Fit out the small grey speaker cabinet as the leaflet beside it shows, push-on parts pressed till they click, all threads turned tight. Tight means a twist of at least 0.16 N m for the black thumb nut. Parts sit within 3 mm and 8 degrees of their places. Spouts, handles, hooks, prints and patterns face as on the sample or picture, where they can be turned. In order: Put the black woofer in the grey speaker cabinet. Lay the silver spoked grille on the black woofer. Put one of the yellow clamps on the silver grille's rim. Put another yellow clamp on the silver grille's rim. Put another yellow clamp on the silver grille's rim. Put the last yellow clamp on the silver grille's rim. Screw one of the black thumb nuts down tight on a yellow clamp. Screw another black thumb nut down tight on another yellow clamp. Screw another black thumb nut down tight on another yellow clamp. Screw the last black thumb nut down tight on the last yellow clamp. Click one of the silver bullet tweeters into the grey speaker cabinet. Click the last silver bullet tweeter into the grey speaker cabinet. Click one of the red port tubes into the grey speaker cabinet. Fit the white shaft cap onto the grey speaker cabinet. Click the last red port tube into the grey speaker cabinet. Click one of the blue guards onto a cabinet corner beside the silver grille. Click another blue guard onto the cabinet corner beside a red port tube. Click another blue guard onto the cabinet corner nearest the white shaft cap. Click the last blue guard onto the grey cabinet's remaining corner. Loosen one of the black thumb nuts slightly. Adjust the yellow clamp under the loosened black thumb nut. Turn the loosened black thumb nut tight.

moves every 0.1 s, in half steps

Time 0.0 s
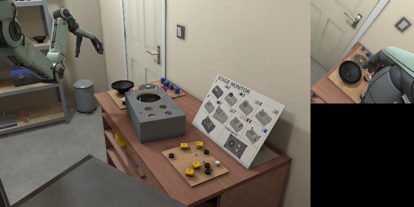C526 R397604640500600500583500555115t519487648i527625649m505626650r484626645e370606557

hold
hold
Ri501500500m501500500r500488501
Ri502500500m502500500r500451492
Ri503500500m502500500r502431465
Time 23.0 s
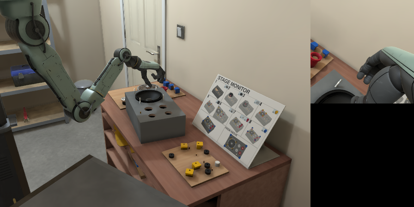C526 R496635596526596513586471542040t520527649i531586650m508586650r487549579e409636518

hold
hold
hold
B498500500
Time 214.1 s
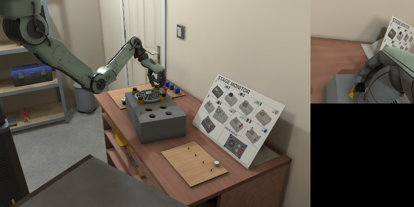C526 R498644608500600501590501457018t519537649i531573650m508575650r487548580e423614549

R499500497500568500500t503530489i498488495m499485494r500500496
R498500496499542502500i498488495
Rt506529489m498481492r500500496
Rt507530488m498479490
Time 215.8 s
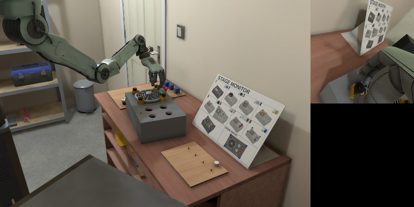C526 R498644608500600500572500430033t517530648i530581649m509584650r487548575e427605556

Ri500503501r500500504
Rt501501501
Rm500499499r500500502
R500496500
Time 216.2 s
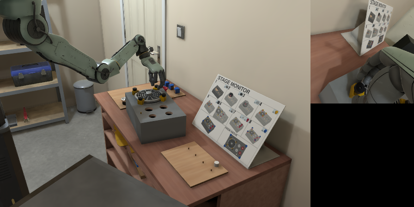C526 R498644608500600500572500431037t519529649i530584650m509584650r487548579e427605556

R500484500500498500500
R499472502500494500500
R492468514500482500500
R484472526500472500500t500499500i501501500m500501501
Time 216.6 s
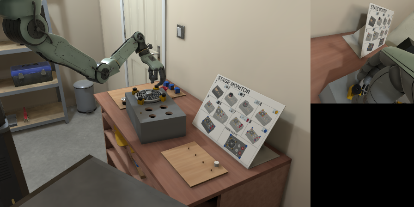C526 R498639609500600500576500436036t519529649i530584650m509583649r487548580e426605557

R478484536500468500500t500495500i501504500m500505501
R475498541500466500500t500492500i500508500m500508500
R475506541500464500500t500490500i500510500m500510500
R476510539501464498500t501490500i500510500m500510500
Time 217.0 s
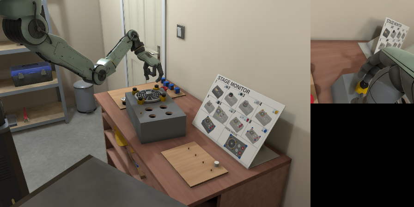C526 R492637618499600500591500458051t519521649i531592650m509592650r487548580e422608557

R477512537503464499500
R477514537502464501500
R478516536500466500500
R479516534500466500500
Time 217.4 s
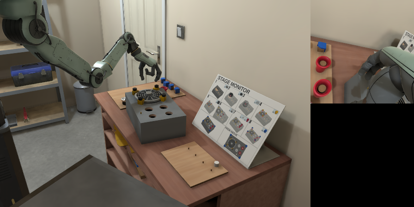C526 R487640626500600500599500483064t520515649i531598650m509598650r487548580e418611555

R480516532502464501500
R480518532503464499500
R480522532503466499500
R480522532500466500500
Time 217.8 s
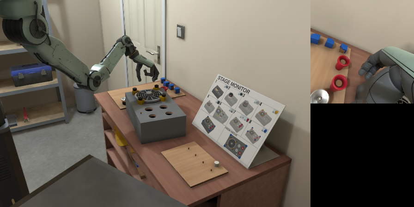C526 R483645634500600500599500511064t520515649i531598650m509598650r487548580e416614553

R481524531500464500500
R481526531502464501500
R482528529502466501500
R483530527503466499500
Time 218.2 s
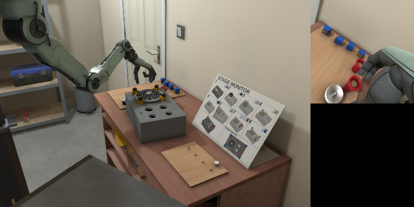C526 R479650641500600499593501537064t520515649i531598650m509598650r487548580e415616552

R484536526503464499500
R485540524502466501500
R488544519502468501500
R494544513502470501500
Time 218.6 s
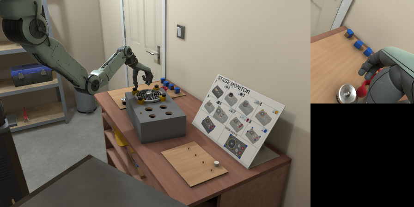C526 R475659646500600500580500560064t520515649i531598650m509598650r487548580e414618549

R497540505502478501500
R499530502502488501500
R500516500
hold
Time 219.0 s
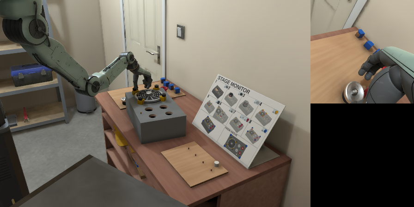C526 R475665647499600500573500569064t520515649i531598650m509598650r487548580e415619548

R501500498501500498500
hold
R500502500
R500510500
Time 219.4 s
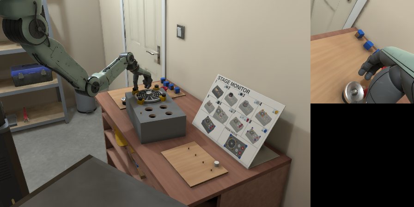C526 R475666647500600501573499569064t520515649i531598650m509598650r487548580e415619547

R501518498498500499500
R499526497
R500526500t500503500i500498500m499498500
R501522498t500504500i500499500
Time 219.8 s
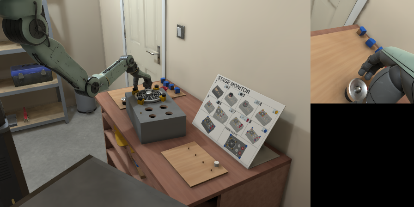C526 R475671647500600500573500569064t520515649i531598650m508598650r487548580e415619547

R500514500t500510499i500496500m500496499r500500498
R500508500t500501500i500499500m500499500r500501500
Ri500499500m500499500r500500501
Rt500496500r500500501
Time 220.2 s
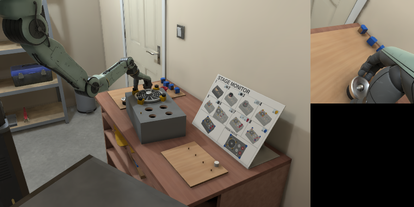C526 R475673647501600500573500569057t520519649i531595650m508595650r487548580e414619547

Rt500501500i500498500m500498500
Rt500505500i500495500m500495500
Ri500495500m500495500
Rt500505500i500495500m500495500
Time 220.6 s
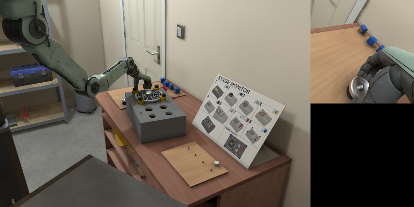C526 R475673647501600500573500569050t520522649i531591650m508590650r487548580e414619547

Rt500499500i500494500m500495500
Rt500503499i500498499m500499499
Rt500511498i499496499m500496499r500500497
Rt501520496i499494498m500494498r500500496
Rt501520496i499491499m500492498
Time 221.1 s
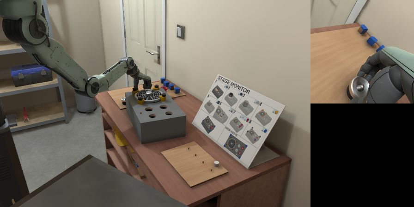C526 R475673647500600500573500569047t520523648i531589650m508589650r487549577e414619547

Rt502520497i499490499m500491498r500500497
Rr500500497
Rr500500497
Rt501519496i499490498r500500497
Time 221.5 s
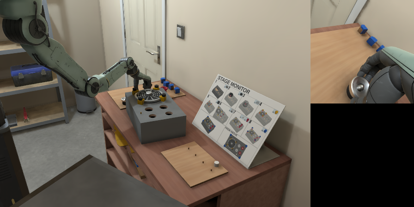C526 R475673647501600500573500569046t520524649i531589650m508588650r487549573e414619547

R500496500r500501497
R500484500
R500466500r500501497
R501440498
